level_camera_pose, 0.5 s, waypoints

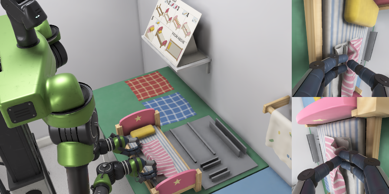R -57 1172 974, 66 69 30, -63 72 -29, 0, tips 0 -6 142, 12 6 144, -12 7 144. L -138 1181 1121, 66 69 30, 63 -72 29, 0, tips 0 22 143, 12 6 144, -12 7 143. Base. Camera 1292, -5 61 79, 100 8 0
R486793493566569530437572471000t500500500i500500500m500500500 L466795530566569530563428529000t500500500i500500500m500500500 B500500500

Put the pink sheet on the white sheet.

R487792494566569530437572471025t500483504i500516502m500514502 L467793531566569530563428528024t500501502i500475502m500473503
